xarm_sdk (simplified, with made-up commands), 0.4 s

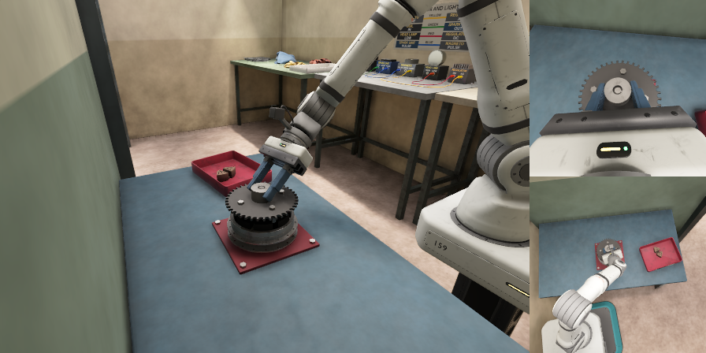R 518 -270 121, 75 14 -65, 18 -98 0, 44. Camera 790 213 425, -45 -78 -44, -86 51 -1
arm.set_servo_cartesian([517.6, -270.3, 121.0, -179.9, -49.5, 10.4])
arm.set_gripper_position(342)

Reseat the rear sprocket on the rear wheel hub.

arm.set_servo_cartesian([516.5, -269.1, 101.3, -179.7, -48.0, 10.3])
arm.set_gripper_position(240)
